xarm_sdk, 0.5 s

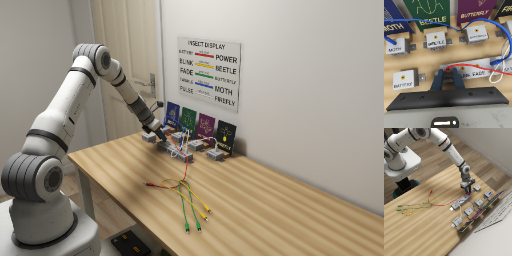R 711 284 876, 53 -9 -84, -15 -99 1, 23. Base. Camera -136 -766 1465, 65 66 -37, 71 -71 -1
arm.set_servo_cartesian([710.6, 284.0, 875.7, 179.5, -32.6, -8.2])
arm.set_gripper_position(176)
base.move(0.0, 0.0, 0.0)

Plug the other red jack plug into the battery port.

arm.set_servo_cartesian([659.4, 259.2, 932.1, 179.3, -24.2, -0.2])
arm.set_gripper_position(485)
base.move(-0.1, 0.0, 0.0)
